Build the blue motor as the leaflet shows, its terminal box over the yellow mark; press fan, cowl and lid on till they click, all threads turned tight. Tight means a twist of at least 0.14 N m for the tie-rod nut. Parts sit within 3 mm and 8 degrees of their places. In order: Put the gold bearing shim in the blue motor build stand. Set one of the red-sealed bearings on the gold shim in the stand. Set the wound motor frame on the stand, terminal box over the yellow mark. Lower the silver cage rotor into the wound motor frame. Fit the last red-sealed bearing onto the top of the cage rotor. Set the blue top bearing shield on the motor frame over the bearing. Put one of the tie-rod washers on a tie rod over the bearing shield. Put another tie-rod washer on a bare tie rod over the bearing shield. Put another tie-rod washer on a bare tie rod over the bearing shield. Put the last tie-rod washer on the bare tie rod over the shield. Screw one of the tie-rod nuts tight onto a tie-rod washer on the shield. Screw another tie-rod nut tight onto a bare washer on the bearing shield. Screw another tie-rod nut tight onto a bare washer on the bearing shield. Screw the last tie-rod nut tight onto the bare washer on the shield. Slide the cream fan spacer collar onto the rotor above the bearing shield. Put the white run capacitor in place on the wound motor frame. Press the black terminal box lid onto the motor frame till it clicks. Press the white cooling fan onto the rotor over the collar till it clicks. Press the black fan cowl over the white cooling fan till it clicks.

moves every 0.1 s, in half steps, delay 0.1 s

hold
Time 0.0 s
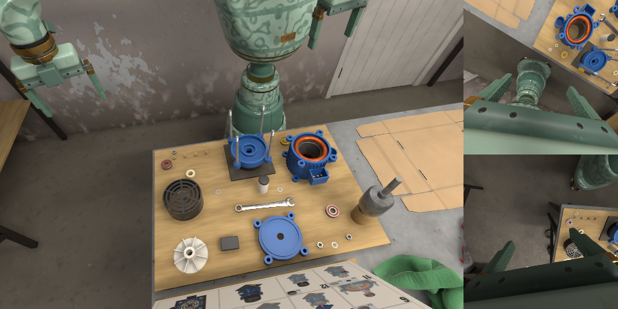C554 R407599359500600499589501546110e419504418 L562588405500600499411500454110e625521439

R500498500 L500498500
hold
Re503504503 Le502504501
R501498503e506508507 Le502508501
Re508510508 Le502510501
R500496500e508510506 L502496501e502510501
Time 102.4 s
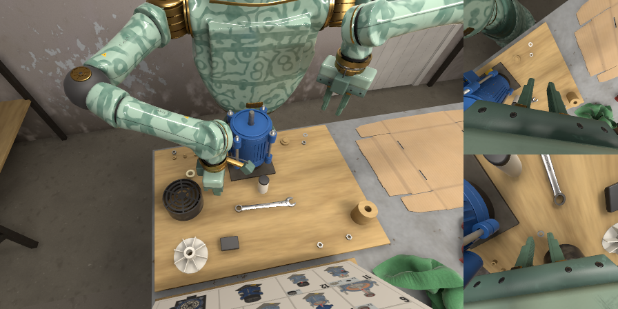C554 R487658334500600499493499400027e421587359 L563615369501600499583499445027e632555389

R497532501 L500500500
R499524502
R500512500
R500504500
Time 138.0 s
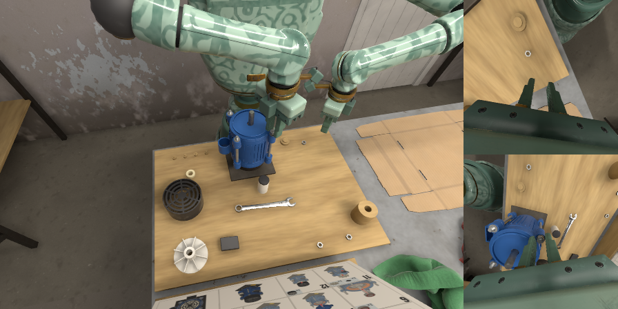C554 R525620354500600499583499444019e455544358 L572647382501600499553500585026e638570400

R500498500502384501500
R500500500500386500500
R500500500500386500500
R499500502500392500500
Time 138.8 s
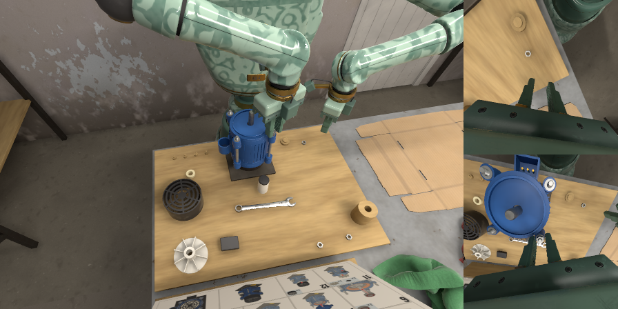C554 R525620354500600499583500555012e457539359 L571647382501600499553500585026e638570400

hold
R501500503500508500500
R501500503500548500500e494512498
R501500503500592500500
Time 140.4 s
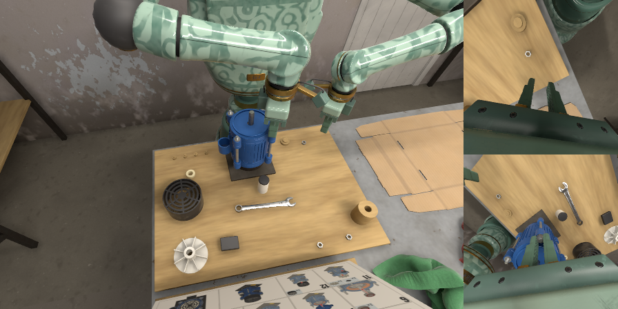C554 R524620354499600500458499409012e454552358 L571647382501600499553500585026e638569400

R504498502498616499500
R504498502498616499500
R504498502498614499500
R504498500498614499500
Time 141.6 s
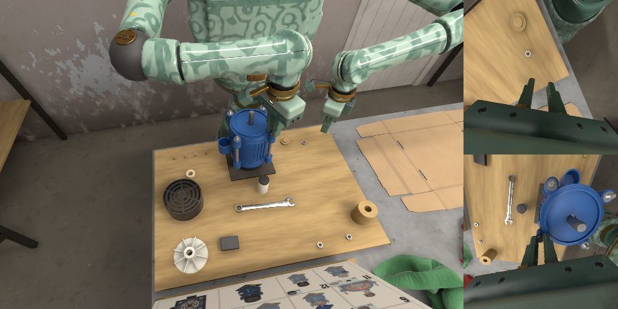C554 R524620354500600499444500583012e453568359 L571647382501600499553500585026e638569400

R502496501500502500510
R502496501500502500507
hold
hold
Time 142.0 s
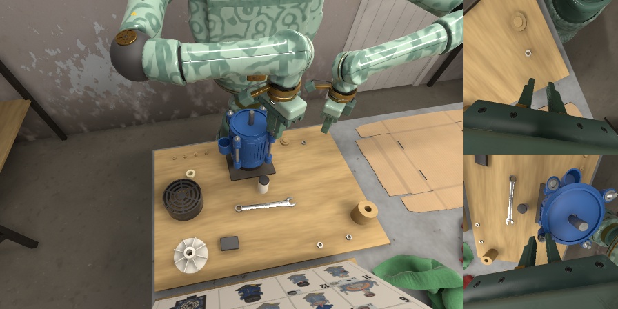C554 R525620353500600499445501583019e453568359 L572647382501600499553500585026e638569400

R499498506500476500500
R499496506500432500500
R497494503502400501500
R496494500502390501500
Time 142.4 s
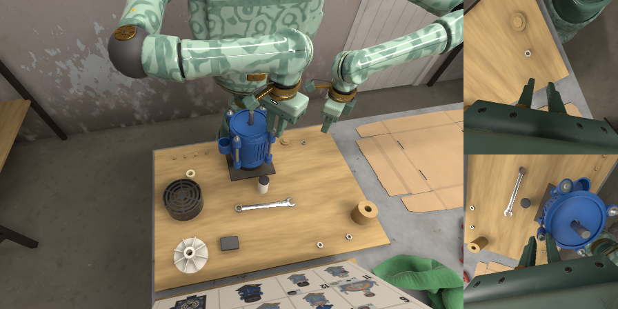C554 R525620354500600499414501551019e453564358 L572647382501600499553501585026e638569400

R496498498500390500500
R498500499500390500500
R500498500500390500500
R500498500500390500500
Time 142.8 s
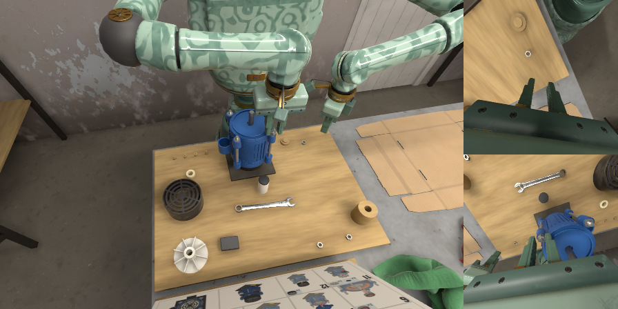C554 R525620354500600499404500471019e453557358 L572647382501600499553500585026e638569400

R499500502500390500500e503480499
R499500502500390500500
R500498500500390500500
R500498500500390500500
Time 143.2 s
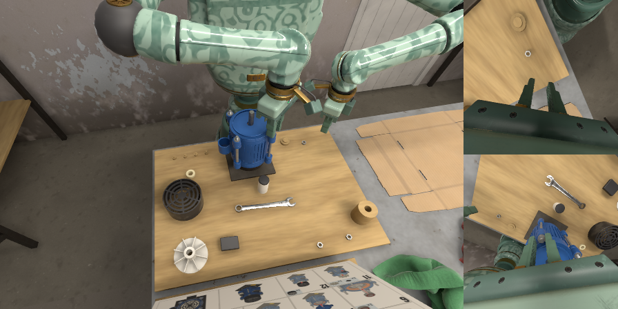C554 R525620354500600499457499410019e454552358 L572647382501600499553500585026e638570400

R499498502500390500500
R499498502500390500500
R499500502502390501500
R500500500502388501500
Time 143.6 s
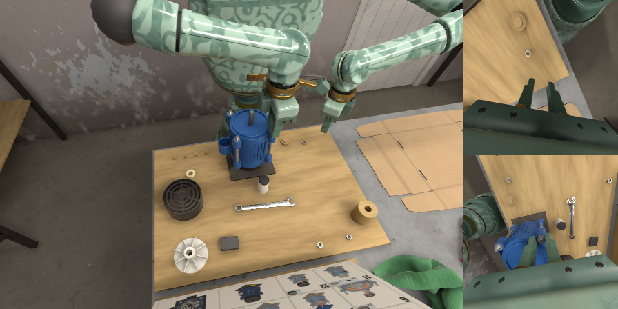C554 R525620354500600499539499408019e455547358 L572647382501600499553500585026e638570400

R498498499500388500500
R500498500500390500500
R499500502500390500500
R499502502500390500500
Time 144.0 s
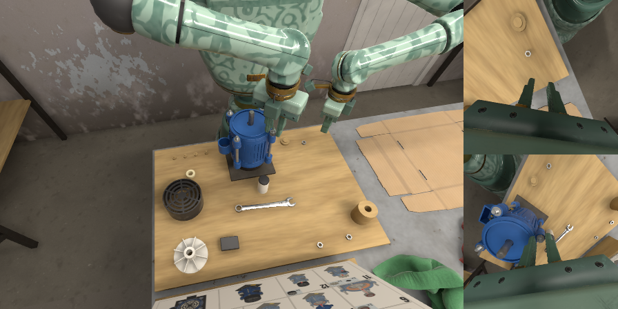C554 R525620354500600499595500467019e456543359 L572647382501600499553500585026e638570400

R500502500500414500500
R500504500500460500500
R498504499500490500481
hold
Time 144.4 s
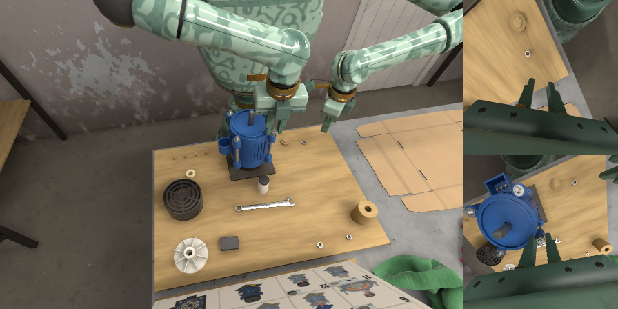C554 R524620354500600499600500506012e457541359 L571647382501600499553501585026e638570400

hold
hold
R501504498500526500500
R501504498500572500500e497522497
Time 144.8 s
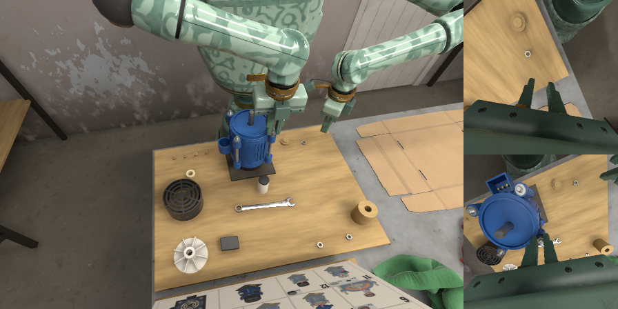C554 R524620354500600499600500500012e457541359 L571647382501600499553500585026e638570400

R501504498498604499500
R501504498498612499500
R501504498498614499500
R500504500498614499500
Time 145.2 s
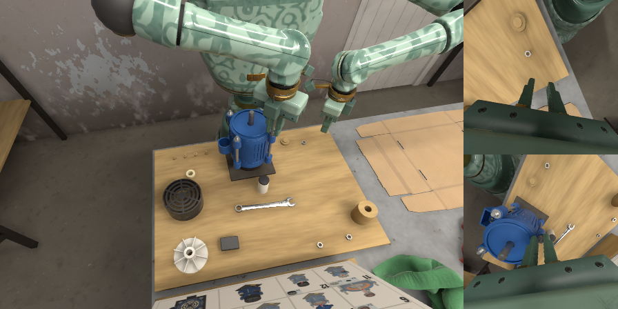C554 R525620354500600499570500428012e456545358 L572647382501600499553500585026e638569400

R500502500498614499500
R500502500500614500500
R499502502500614500500
R499502502498614499500
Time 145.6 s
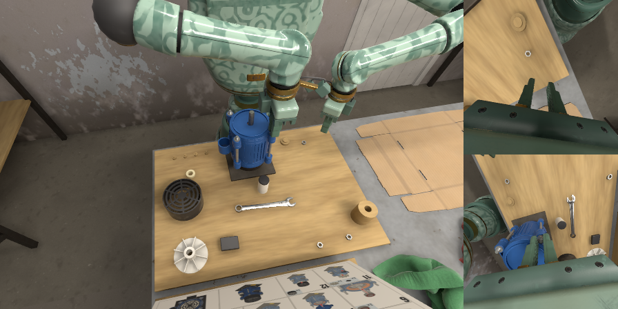C554 R525620354500600499493499400012e455549358 L572647382501600499553500585026e638569400

R499502502500614500500
R499502502500614500500e494534499
R498502504500614500500
R500502504500614500500
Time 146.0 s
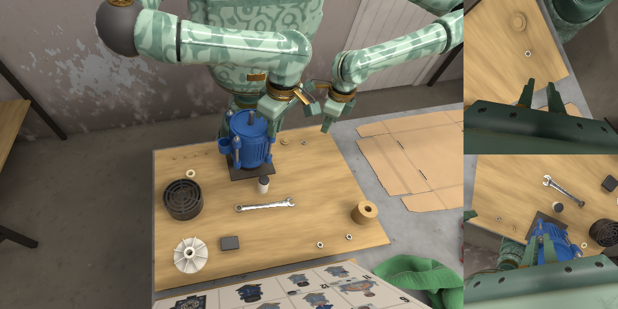C554 R525620354500600499421499439012e453555358 L572647382501600499553500585026e638569400

R500502504498614499500
R500502504498614499500
R502502505501612498500
R502502505501612498500
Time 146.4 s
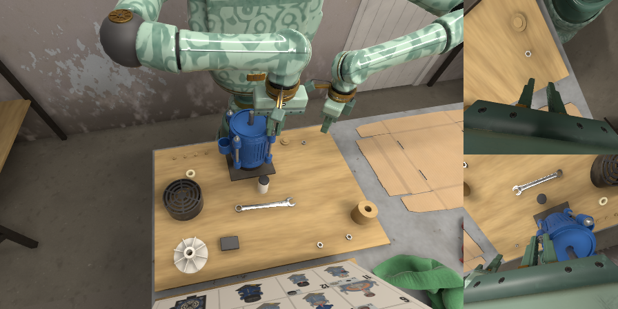C554 R524620353499600499402500518012e453561358 L571647382501600499553500585026e638569400

R502502505501614498500
R505500504501614498500e502542505
R505500504501590498500
R505500504501546498500
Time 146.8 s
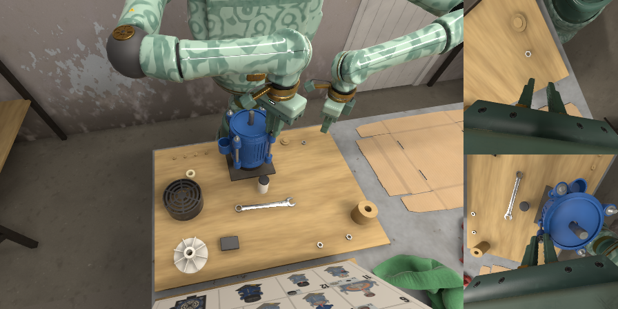C554 R524620354499600499441500580012e453568359 L571647382501600499553500585026e638569400

hold
hold
R505500504499532497500
R505500504499556497500
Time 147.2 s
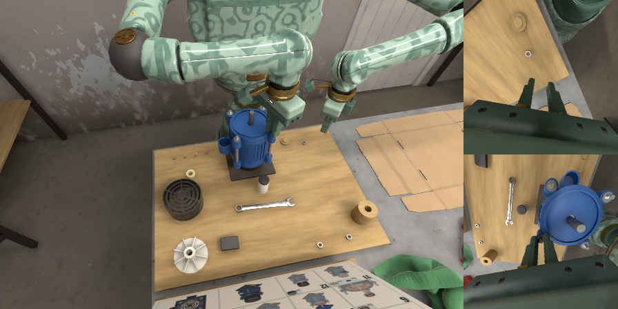C554 R524620354499600499456501590013e453568359 L571647382501600499553500585026e638569400

R506502502501542498500
R506502502502518496500
hold
hold
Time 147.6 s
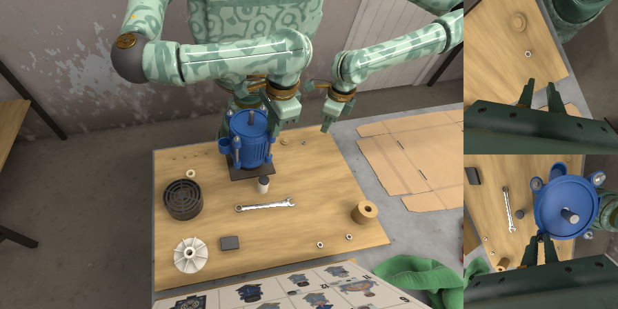C554 R524620354500600499467501594013e453570359 L571647382501600499553500585026e638569400

R504502502500504500510
R504502502500504500503
hold
hold
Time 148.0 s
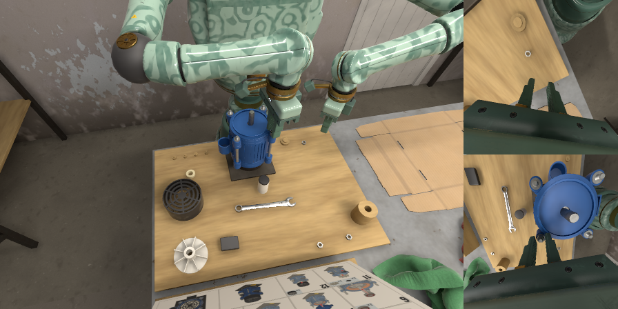C554 R524620354499600499468500595016e453570359 L572647382501600499553500585026e638569400

hold
hold
R501480503 L486508498
R494456499499500497500 L467516495
R465448491501492498500 L452524490
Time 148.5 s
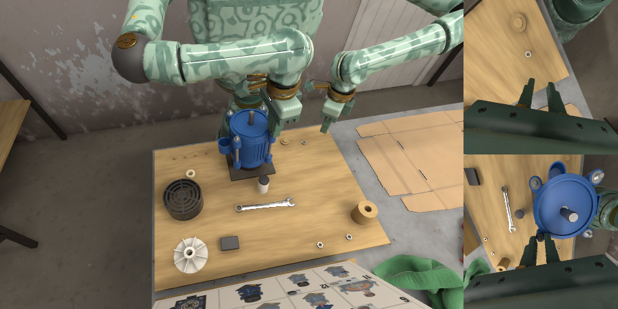C554 R524616354500600499468501595016e452567359 L568649381501600499553500585026e635571397

R433454484500484500507 L442528488
R409470479500478500500 L447524491
R398486474500474500500 L462518492
R395496475500472500500 L482508497
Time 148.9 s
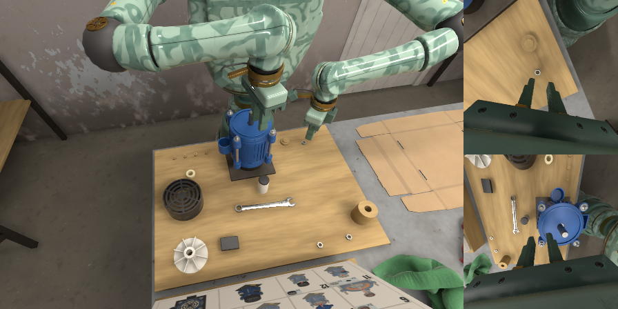C554 R509609350500600499456501590023e435561361 L558654379501600499553500585026e626577389

R395502475502470501508 L496502500
R394508474502472501500 L499500502
R394512474500472500500
R394514474499472502500
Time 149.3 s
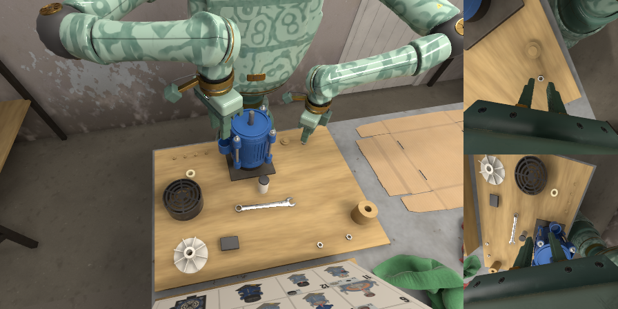C554 R486610344501600499437501578031e414559369 L557655379500600499553500585026e625578389

R395514475499472502509
R397516476500474500500
R404518476500474500500
R421514482499478502500
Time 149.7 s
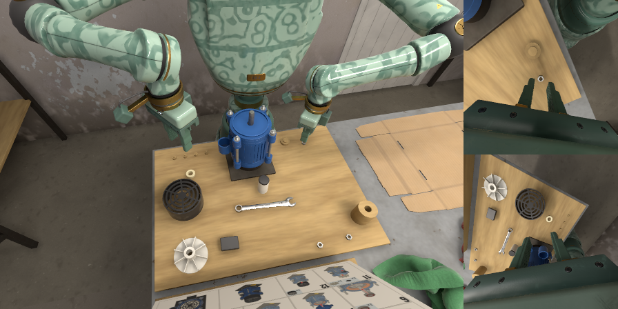C554 R463614339501600500423501563040e400558380 L557655379500600499553501585026e625578389

R445510487499486502500
R473504493
R492500499500498500500
R500500500
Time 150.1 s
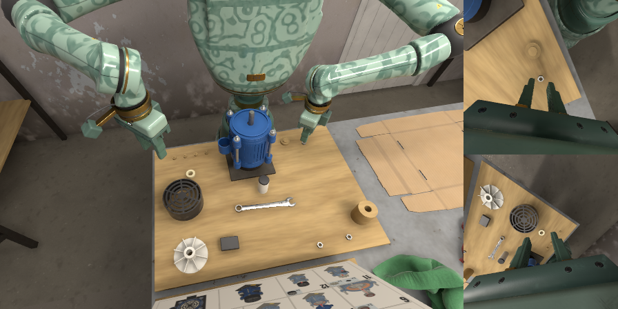C554 R452616336501600499417501556040e397558383 L557655379500600499553501585026e625578389

hold
L500500500500504500500
L500506500500524500500
L502516501500540500500
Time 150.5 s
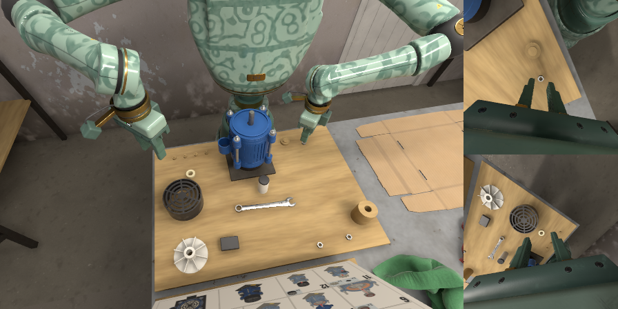C554 R452616336501600499417501555040e397558383 L557655379501600499556500583026e625578388

L502526501500534500500
L501534503500518500500
L499530502
L500522500500502500500
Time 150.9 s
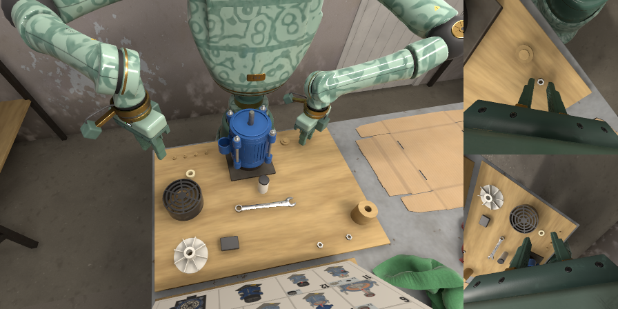C554 R452616336501600499417501556040e397558383 L557661379501600499572500569026e623580388

L500512500
L500504500500500500475
hold
hold
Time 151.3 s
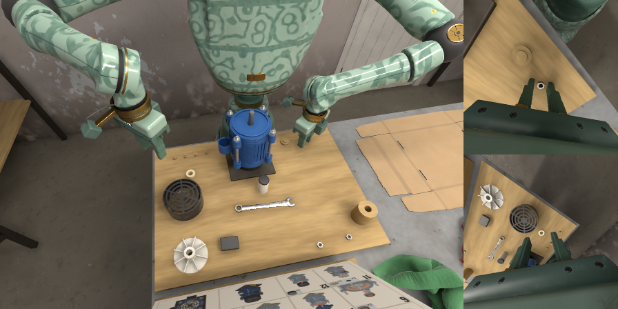C554 R452616336501600499417501555040e397558383 L557663379500600499572500569025e623581388

hold
hold
L501504503
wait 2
L501476503e502482494
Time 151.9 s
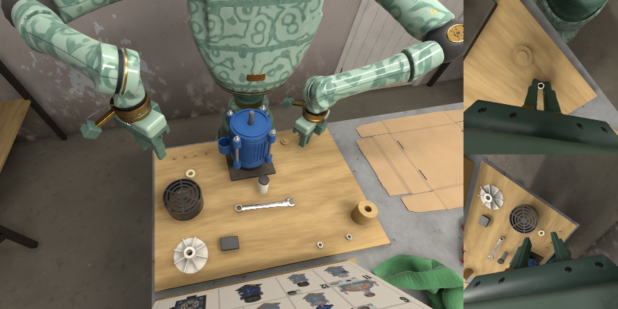C554 R452616336501600499417501556040e397558383 L557663379500600499572501569012e623581388

L497446501500498500500e505464489
R499498502 L488416493500492500500
L475398487500488500500
L462392482500482500500
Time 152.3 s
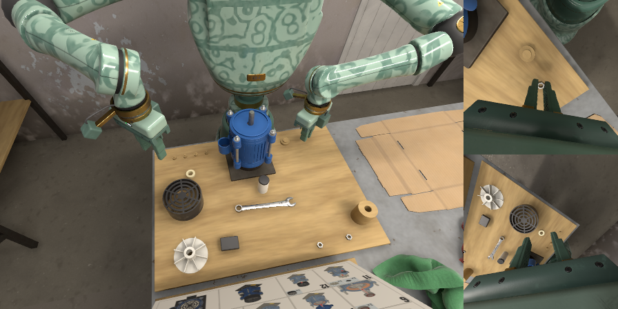C554 R452616336500600499417501556040e397558383 L555649378500600499570501572012e624572385

L452394475500476500500
L441400470501470498500
L434406465500466500500
L427414462500462500500
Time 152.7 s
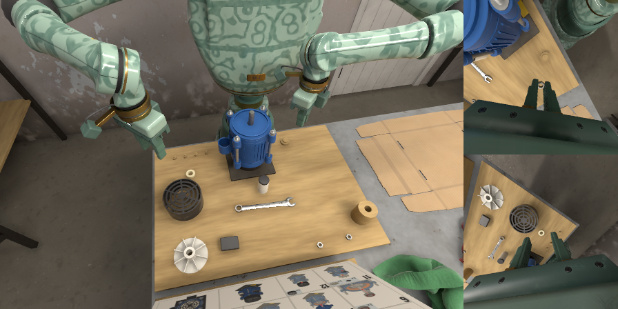C554 R452616336500600499417501556040e397558383 L544627372501600499555501584012e614562377

L421420460500460500500
L416428458499458502500
L411436453499456502500
L407450452499452502500
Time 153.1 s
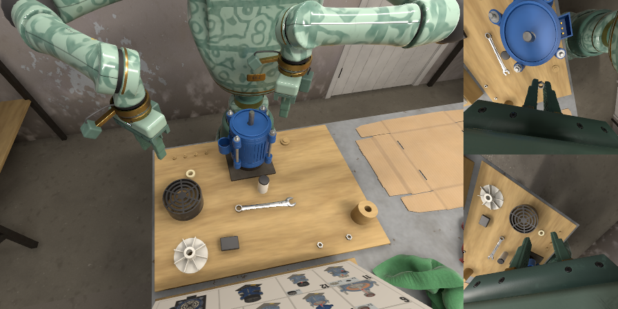C554 R452616336500600499417501556040e397558383 L527610363501600499526501597012e596556369

L404464450497450501500
L407492452497452501500
L418520457497458501500
L449542472497472501500
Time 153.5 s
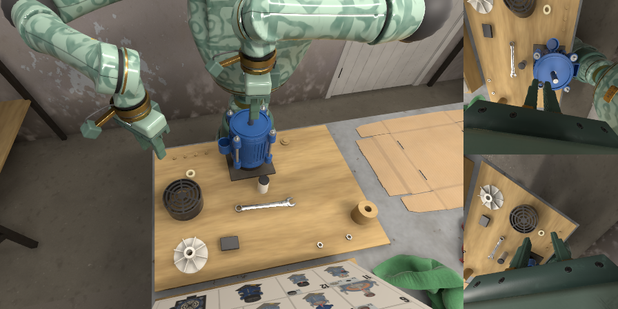C554 R452616336500600499417501556040e397558383 L506605353501600500490500600012e575556366

L477550488497488501500
L493534495497496501500
hold
L502502501500500500500
